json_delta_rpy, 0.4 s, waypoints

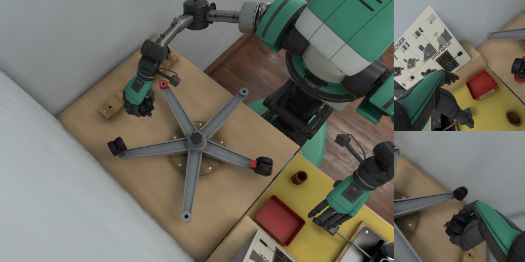R 608 -368 169, -2 -2 -100, 100 0 -2, 41, tips 17 18 124, 21 75 125, 4 74 125, -13 73 122, -28 83 110. L 474 252 219, 0 0 -100, -100 0 0, 96, tips 15 12 123, 21 -106 124, 4 -106 125, -13 -107 122, -28 -104 102. Base. Camera 797 84 1038, -26 -27 -92, -69 73 -2

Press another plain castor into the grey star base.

{"right": {"position": {"x": 47.3, "y": 97.6, "z": 11.4}, "rotation": {"roll": -0.9, "pitch": -0.3, "yaw": 0.0}, "grip": 0.28, "thumb": {"thumb_x": 1.0, "thumb_y": 49.0, "thumb_z": -22.0}, "index": {"index_x": -1.5, "index_y": -28.1, "index_z": -9.1}, "middle": {"middle_x": 0.6, "middle_y": -15.8, "middle_z": -5.0}, "ring": {"ring_x": 0.6, "ring_y": -8.0, "ring_z": -1.9}, "little": {"little_x": 0.0, "little_y": -1.7, "little_z": 0.0}}, "left": {"position": {"x": -0.1, "y": 0.1, "z": 0.1}, "rotation": {"roll": -0.1, "pitch": 0.0, "yaw": 0.0}}, "base": {"forward": 0.1, "left": 0.0, "turn_left": 0.0}}
